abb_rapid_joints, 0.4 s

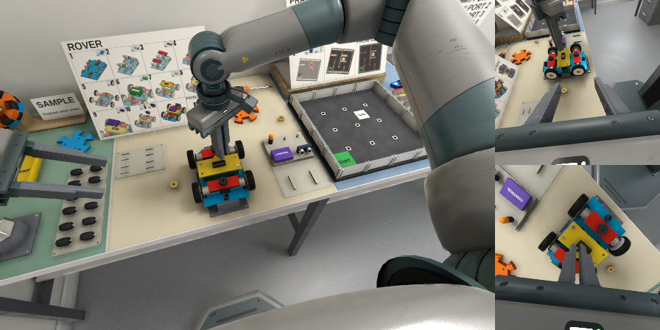R joints 99 25 -104 113 -86 78 -127, 526 -64 113, 0 0 -100, -55 83 0, 7. L joints 75 74 -79 124 -52 51 -58, 463 200 196, 0 -82 -57, -100 0 0, 70. Torso joints 657. Base. Camera 126 -19 588, 57 -17 -80, -27 -96 0
T_ROB_R: MoveAbsJ [99.4,24.9,-104.0,112.7,-86.2,77.6,-127.0], vmax, fine, tool0;
T_ROB_R: g_MoveTo 7.3;
T_ROB_L: MoveAbsJ [75.1,74.3,-79.4,123.5,-51.7,51.3,-57.7], vmax, fine, tool0;
T_ROB_L: g_MoveTo 69.9;
Set_torso [656.6];
Set_base [0.0,0.0,0.0];

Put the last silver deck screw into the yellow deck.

T_ROB_R: MoveAbsJ [97.5,17.1,-102.4,111.7,-87.5,77.9,-163.0], vmax, fine, tool0;
T_ROB_R: g_MoveTo 0.2;
T_ROB_L: MoveAbsJ [75.1,74.2,-79.4,123.6,-51.8,51.2,-57.6], vmax, fine, tool0;
Set_base [0.0,0.1,0.0];
